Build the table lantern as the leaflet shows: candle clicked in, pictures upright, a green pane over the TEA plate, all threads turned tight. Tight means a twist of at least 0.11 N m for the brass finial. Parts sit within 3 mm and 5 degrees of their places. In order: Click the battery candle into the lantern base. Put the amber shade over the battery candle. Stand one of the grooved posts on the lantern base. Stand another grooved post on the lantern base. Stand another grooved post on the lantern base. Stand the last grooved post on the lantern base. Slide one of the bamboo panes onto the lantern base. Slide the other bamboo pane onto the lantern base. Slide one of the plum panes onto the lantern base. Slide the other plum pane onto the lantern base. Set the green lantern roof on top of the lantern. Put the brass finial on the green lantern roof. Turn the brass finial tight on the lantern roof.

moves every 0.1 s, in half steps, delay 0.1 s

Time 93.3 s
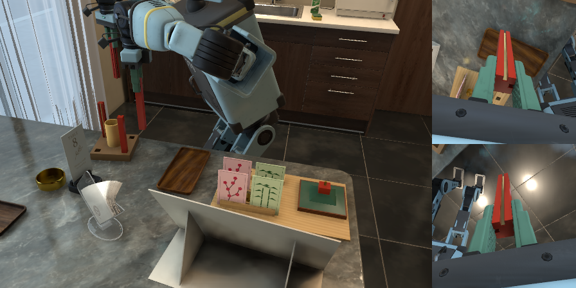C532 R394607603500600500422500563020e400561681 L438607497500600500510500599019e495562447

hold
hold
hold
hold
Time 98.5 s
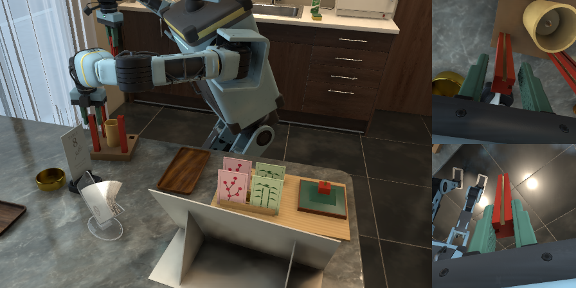C532 R394607605500600500423500563020e401561681 L389656530500600501600500495037e444586476

R513514482499510502500 L500466500
R524530463496520503500 L504444495500496500500
R535544446493530506500 L514426489500488500500
R543554432493536506500e478484443 L535422477500470500500e533450473
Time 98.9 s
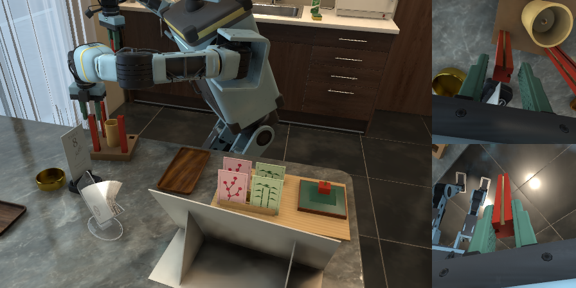C532 R397610600499600499428500570020e399560678 L389649529500600501600500497037e445583475

R552562423491542505500e474480424 L561430460498446499500
R555564417488546506500e475482408 L578436448501432498500
R556566416488546506500 L582440444501428498500
R556568416487546505500 L582440444501426498500
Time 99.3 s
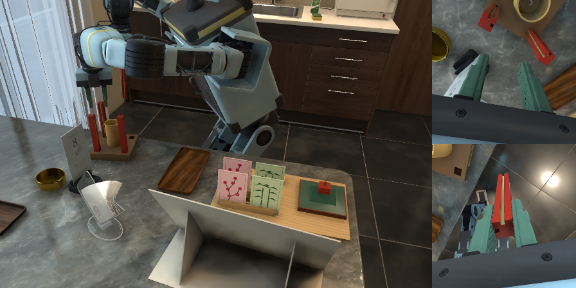C532 R409625582492599494457502590020e392556656 L403632520499600501592501538037e459570462

R556566416487546505500 L581438446501426498500
R553562421488544503500 L583440446499426497500e588466455
R547556429487540500500 L583440446499426497500e591466461
R536544442488532501500 L579442449501430498500
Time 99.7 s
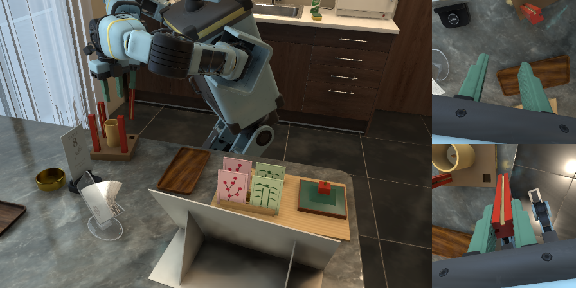C532 R420640564486598489489510599020e390558630 L421618508499600500558500581037e479563452

R526532459492522503500 L571446454501436498500
R516520476495512502500 L558458461501446498500
L541470473499462497500
R499500497498502499500 L523482484499478497500
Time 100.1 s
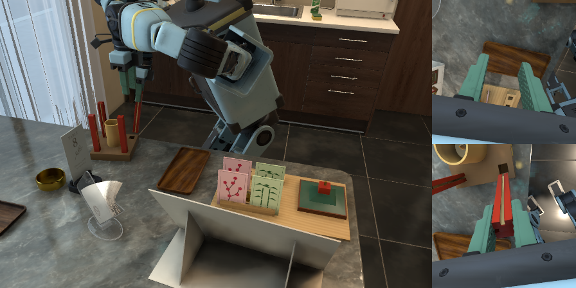C532 R426646557484598485503515599020e391560620 L435608498499600500518500598037e494562447

Re503496499
L501500498
R500500500
hold
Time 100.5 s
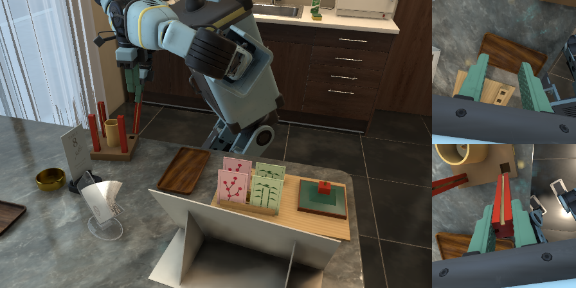C532 R425646557484598485503516599020e391560620 L437606497500600500512500599037e495562446

R493504501
R479510501
R474516499 L500500500
R478520500500498500500
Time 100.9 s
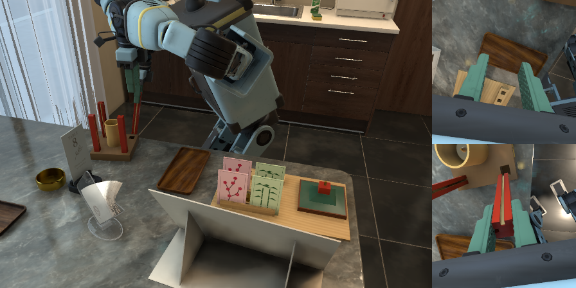C532 R423647557484598485503516599020e390561622 L437606497500600500512500599037e495562446

R486518502
R494512499
R499508497
R500508500
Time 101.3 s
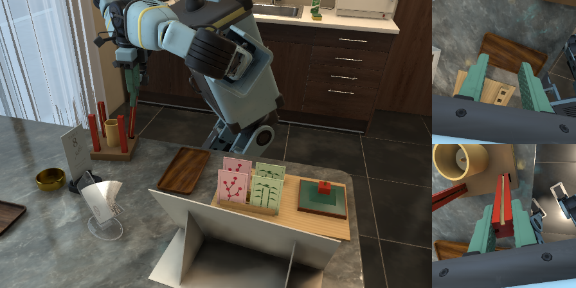C532 R420651557484598485503516599020e389564622 L437606497500600500512500599037e495562446

R505506504
R512502512
R511502510503500499500
R502502501507500494500e503496495
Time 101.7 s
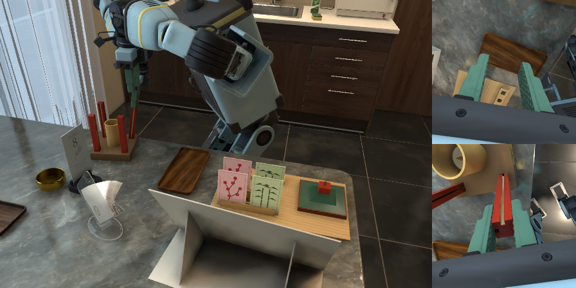C532 R421652558484597484503516599020e389564622 L437606497500600500512500599037e495562446

R492504494513500486500
R484506488518500482500
R481508484518500482500
R481512484517500484500
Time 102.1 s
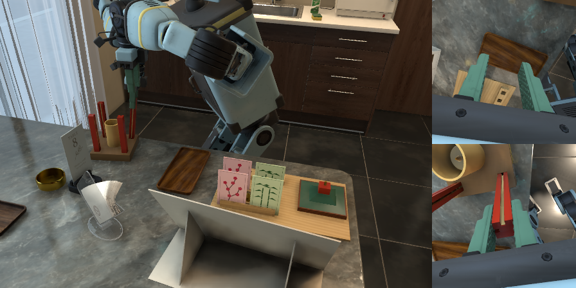C532 R419652555492599492503508600020e388566621 L437606497500600500512500599037e495562446

R485514486512500488500
R491516491508500493500
R495514496
R496510498
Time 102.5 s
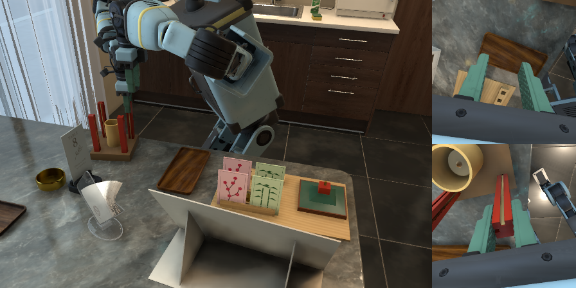C532 R416655553500600500504500600020e388571619 L437606497500600500512500599037e495562446

hold
R497504501
hold
hold
R498504499501500503518
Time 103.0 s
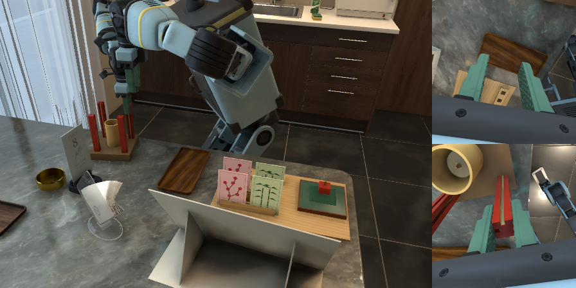C532 R416656553501600500504500600020e388571619 L437606497500600500512500599037e495562446

hold
hold
R500500500500500500500
R502490501
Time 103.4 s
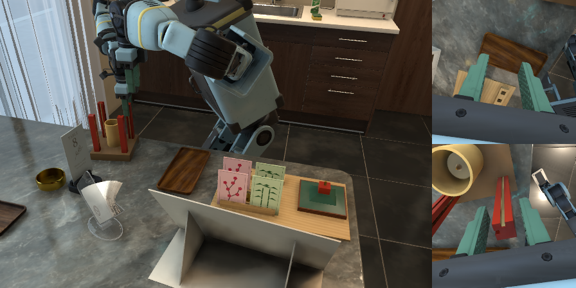C532 R416656552500600500504500600038e388571618 L437606497500600500512500599037e495562446

R500472500
R498448504e507466514
R497430507500496500500
R487424527500486500500
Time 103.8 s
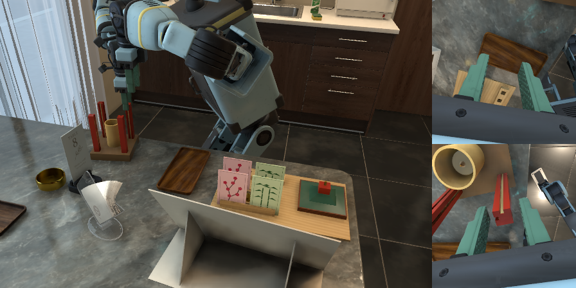C532 R415646553500600500503500600038e389565621 L437606497500600500512500599037e495562446

R474428559500470500500
R466434581500458500500
R462438588501452498500e502484612
R462438590501452498500e510490609
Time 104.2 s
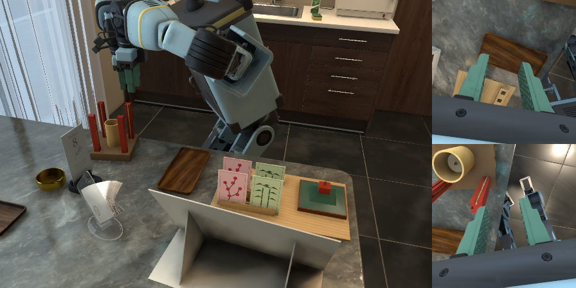C532 R408631569500600500474500597038e389560642 L437606497500600500512500599037e495562446

R462436590502452501500e517494610
R462436590502452501500e523498606
R460436589503452499500
R462440584501454498500
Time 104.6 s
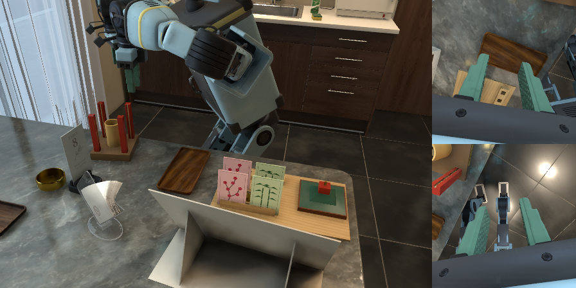C532 R400617589500600500442500581038e393560666 L437606497500600500512500599037e495562446

R467448575501460498500
R474458560502468501500
R482472542502478501500
R489484523502488501500
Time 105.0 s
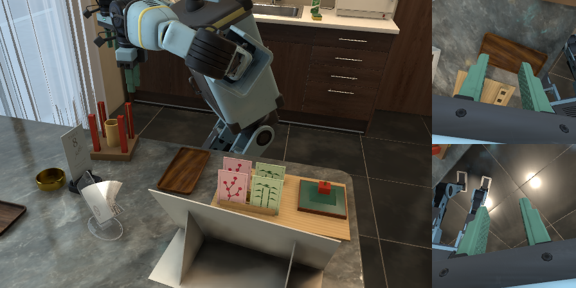C532 R394607602500600500424500565038e398563679 L437606497500600500512500599037e495562446

hold
R497498501
hold
hold
B500501502
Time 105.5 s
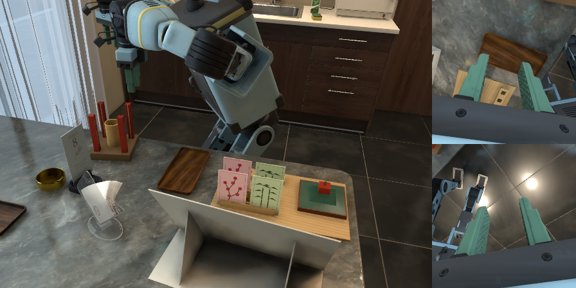C532 R394606603500600500422500563038e398563680 L437606497500600500512500599037e495562446

B500502508
B500504516
B500506524
B500508532
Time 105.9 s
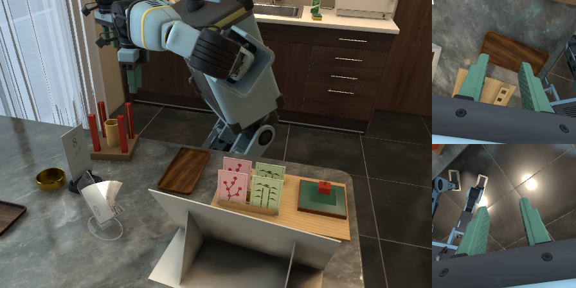C532 R393606599500600500420500561038e395563673 L440606494500600500508500600037e502562445

B499510539
B499511547
B499513553
B499515560
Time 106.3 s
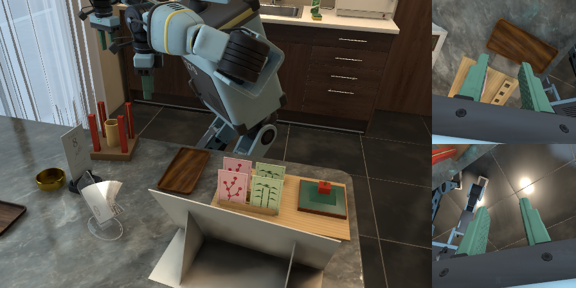C532 R395606580500600500413500550038e386563653 L455606482500600500496500600037e524562442

B499516565
B499517570
B499518574
B499519577
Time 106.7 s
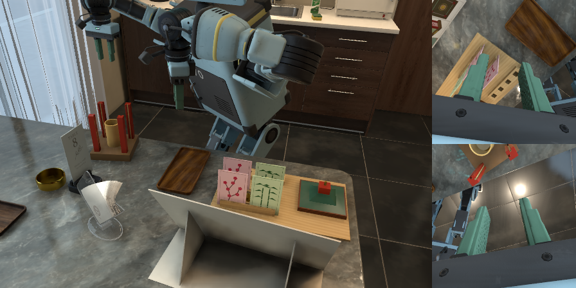C532 R402606552500600500405500531038e378563621 L480606468500600500475500597037e557562442

B499519579
B498520581
B498520582
B498520582
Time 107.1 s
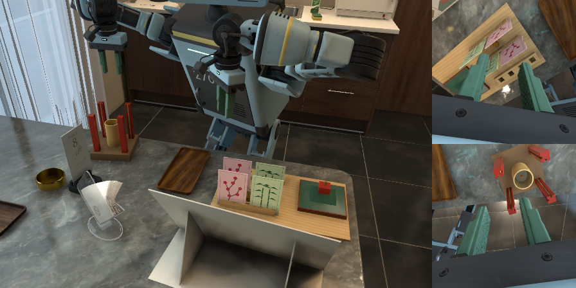C532 R417607521500600500400500507038e378563581 L514606459500600500453500588037e595562452

B499520581
B499520579
B499519577
B499518573
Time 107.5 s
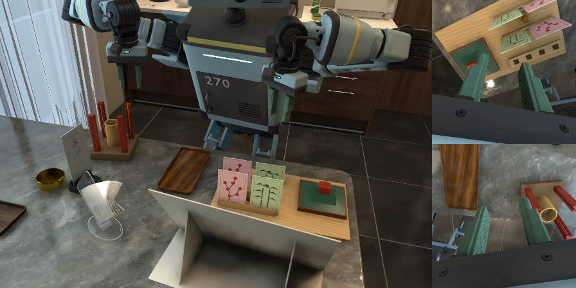C532 R440607494500600500401500483038e387563544 L549606457500600500433500574037e629562471

B499517569
B499515564
B499514559
B499513553
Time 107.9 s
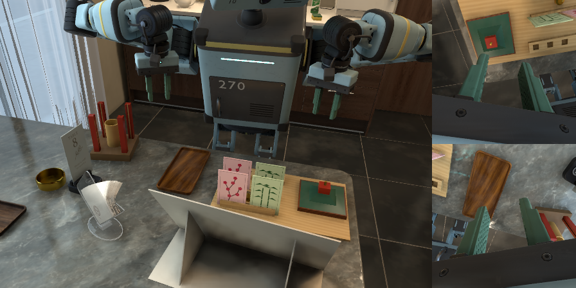C532 R464606477499600500407499463038e401563515 L578606463500600500419500558037e652562492

B499512546
B500510539
B500507531
B500505523
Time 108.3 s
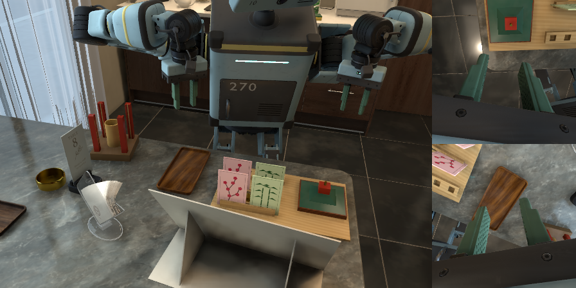C532 R481606468499600500413499451038e413563499 L596606470500600500412500547037e665562507

B500504515
B500502507
hold
hold
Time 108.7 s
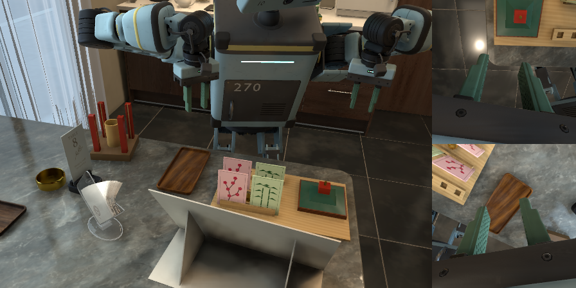C532 R486606466499600500415499448038e415563496 L601606472500600500410500544037e667562510

R498500499500500500484 L485510499500510500485
R500500500 L470524499500522500500
L450540498500536500500
L432554499500548500500
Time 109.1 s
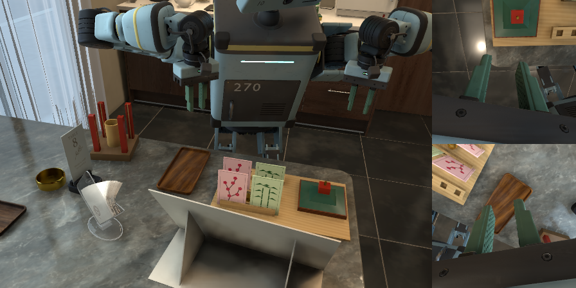C532 R486606466499600500415499448022e415563496 L596610472500600500416500554022e664563505

L415566497500560500500e446510432
L406572497500568500500e435510427
L403574498500570500500
L403574498500570500500
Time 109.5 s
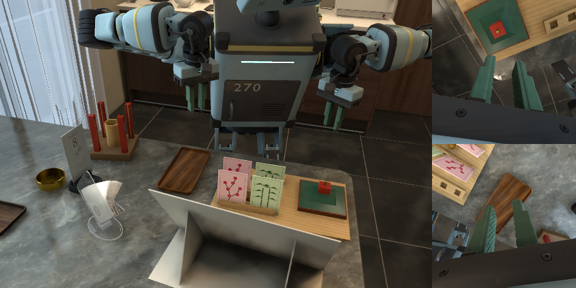C532 R486606466499600500415499448022e415563496 L577625472501600500449500586022e649565489

L402576498499570502500
L404574497499568502500e411536440
L415568497500562500500
L428556497500552500500
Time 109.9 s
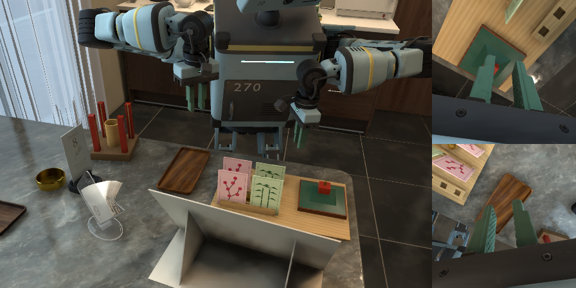C532 R486607466499600500415499448022e415563496 L556641472501600501499499600022e630574476

L445540498499538502500
L465528499499526502500
L483514499499514502500
hold
